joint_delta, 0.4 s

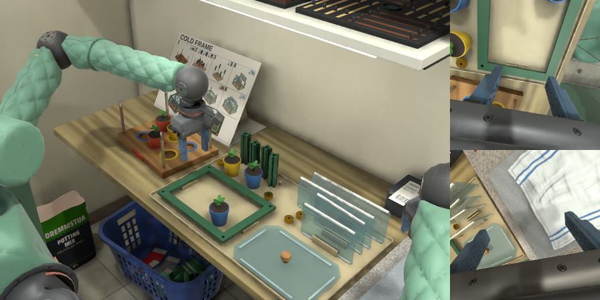R joints 113 80 -87 106 -80 93 -134, 679 -558 247, 31 14 -94, -27 -94 -23, 110. L joints 113 43 -96 119 109 -90 -13, 625 106 161, 0 0 -100, -100 -3 0, 63. Torso joints 492. Base. Camera -43 -835 920, 53 64 -55, 77 -64 0

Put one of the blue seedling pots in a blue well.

R501500500500500501500500 L474440521495492511378500 T499 B500500500
